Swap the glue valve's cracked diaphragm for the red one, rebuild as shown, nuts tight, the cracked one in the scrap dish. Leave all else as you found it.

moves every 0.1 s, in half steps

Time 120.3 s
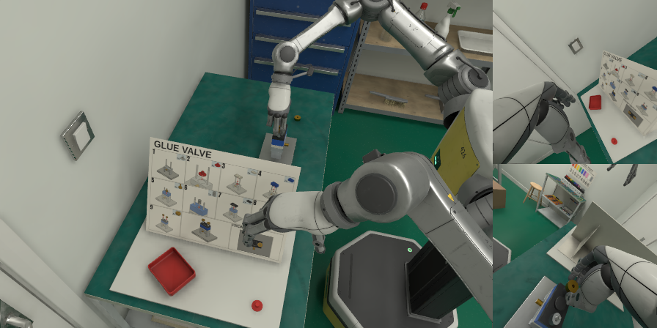C550 R533701459500600500481500402021t515531634i525568636m507568636r489544572e606624525 L522638324500600500597500477104t509510633i525388635m507387635r489387631e608620262

R502498502500488500500i500498499m500499499
R502500502500476500500t501509498i499496498m500496498r500500498
R502500502500452500500t501515495i499493497m500494496r500500497e465518476
R502498502500420500500t501517495m500493497r500500497
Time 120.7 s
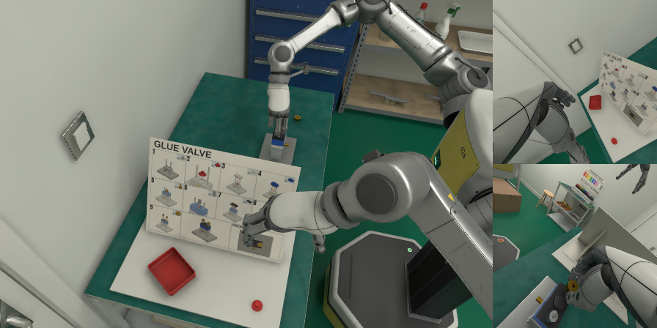C550 R533701459500600500499500400018t516533634i525567635m507567635r489544570e602626523 L522638324500600500597500477104t509510633i525388635m507387635r489387631e608620262

R502498500500398500500t501516496i499491498m500491497r500500497
R502498500502390500500t501515496r500500497
R504498499502390500500t501515496r500500497
R504498501502392500500t501515495i498491497r500500497
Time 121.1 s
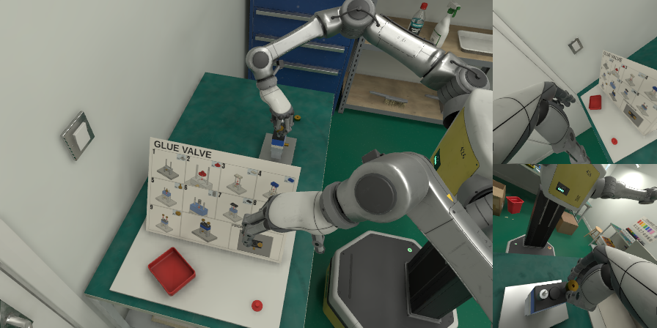C550 R533701459499600499567500426017t516533634i526566636m507567635r489544566e589633510 L522638324500600500597500477104t509510633i525388635m507387635r489387631e608620262

R504498501502392500500t501515495r500501497e446506410
R504498501504390499500t501515495r500501497
R502498502504390501500t501516495r500501497
R502498502504390501500t501516495i499493498
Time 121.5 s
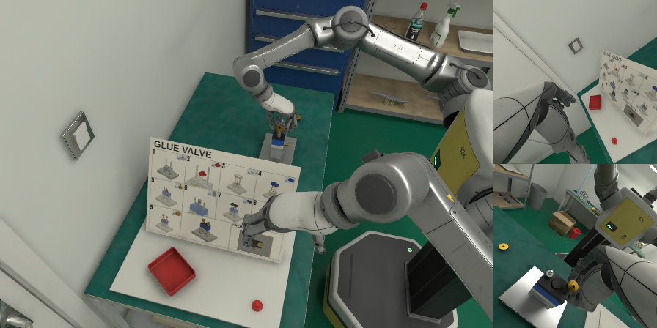C550 R533701458499600499600501494017t516533634i525566635m507567635r489545562e581632494 L522638324500600500597500477104t509510633i525388635m507387635r489387631e608620262

R503498504502390502500t501516495r500501498
R503498504504390499500t501516495e496462456
R503498504504390499500t501516495r499502499
R503498504502392502500t501517495
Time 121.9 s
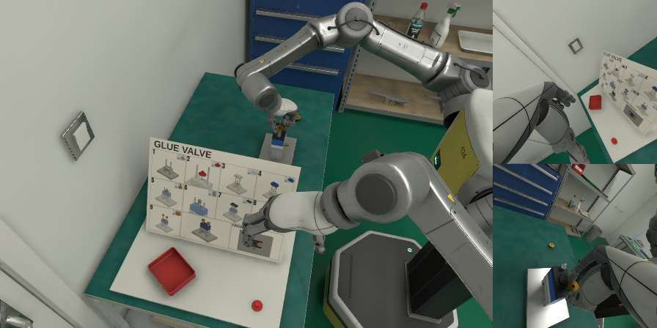C550 R533701459500600499575500566017t516532634i526566635m507566635r489546560e580624486 L522638324500600500597500477104t509510633i525388635m507387635r489387631e608620262

R503498504500392502500t501517495
R503498504502392502500t501517495e526452508
R501498504502392500500t501517495
R500496502502392500500t501517495
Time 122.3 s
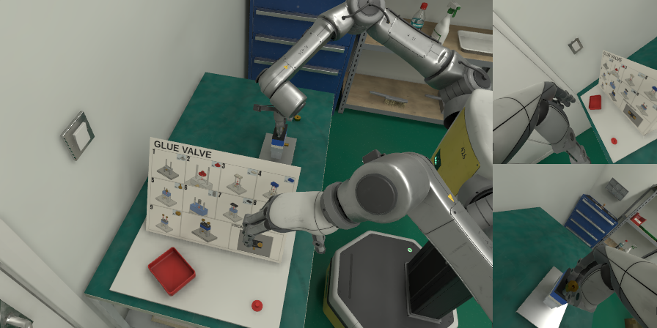C550 R533701459500600500507500600017t516532634i526565635m507566635r488547560e586615489 L522638324500600500597500477104t509510633i525388635m507387635r489387631e608620262

R500496502500392500500t501517495
R503498504498392500500t501517495e545474561
R503498504498392502500t501517495
R502498502498392502500t501517495m499493497
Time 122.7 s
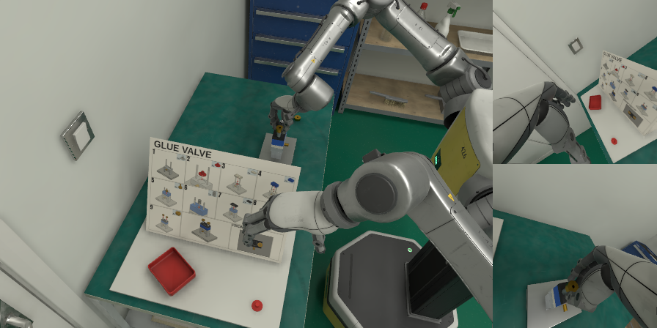C550 R533701459500600500435500576017t516532634i526565635m507566635r488547560e595609501 L522638324500600500597500477104t509510633i525388635m507387635r489387631e608620262

R502498502500392500500t501517495
R502498502500394500500t501517495
R502498502498396500500t501517495e557530582
R502498502496400501500t501517495
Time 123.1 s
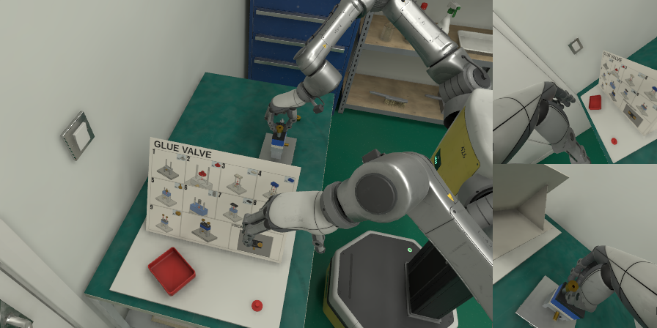C550 R533701458500600502400500509017t516532634i526565635m506566635r488547560e606612519 L522638324500600500597500477104t509510633i525388635m507387635r489387631e608620262

R502498502496418501500t501517495
R501498504496456501500t501516495
Rt501516495
Rt501516495
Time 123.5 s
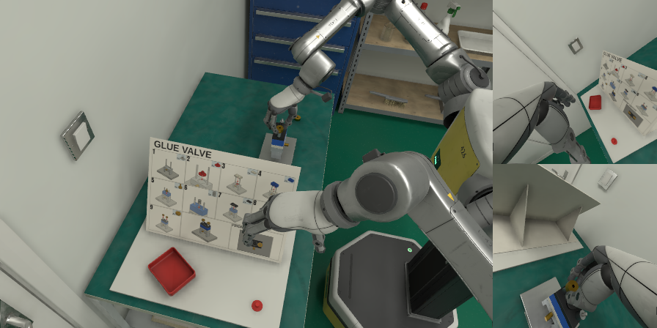C550 R533701459499600501404500471017t516533634i526566635m506566635r488547560e611618526 L522638324500600500597500477104t509510633i525388635m507387635r489387631e608620262

Rt501516495
Rt501510497i499496498m500495498
R500498502498504500500t500502500i500499500m500499500
R500498502498508500500t500499500i500501500m500501500
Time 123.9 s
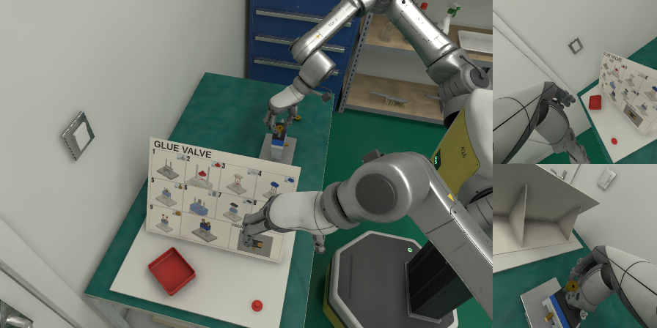C550 R533701459499600500404499472018t515532634i526566635m506566635r488547560e611618526 L522638324500600500597500477104t509510633i525388635m507387635r489387631e608620262

R502498502500518500500
R502500502500538498500i500501500m500501500
R502498500500572498500t500499500i500501500m500502500
R502498500500600500500t499496500i500504500m500504500
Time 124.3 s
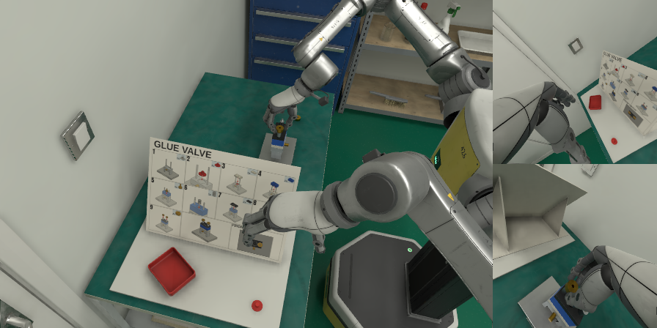C550 R533701459501600499400501500021t515531634i526568636m506568635r488547560e608614522 L522638324500600500597500477104t509510633i525388635m507387635r489387631e608620262

R502496500502614502500t499494500i499508500m500507500r500498504
R502498500502616502500i500507500r500499505
R502498500502616500500t500499500i500504500r500499506
R502500502502616498500m501501500r501499506
